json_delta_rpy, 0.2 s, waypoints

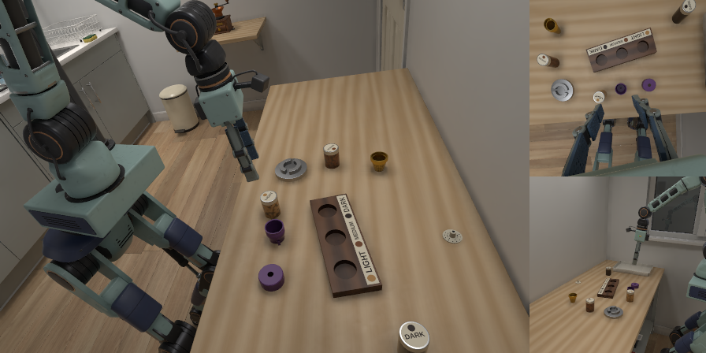R 436 73 240, 11 4 -99, 36 -93 0, 64. Base. Camera 726 -415 630, -38 69 -61, 92 33 -20

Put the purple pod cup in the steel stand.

{"arm": {"position": {"x": 4.9, "y": -2.3, "z": -37.0}, "rotation": {"roll": 1.2, "pitch": -2.7, "yaw": 8.5}}, "base": {"forward": -0.2, "left": 0.2, "turn_left": 0.0}}
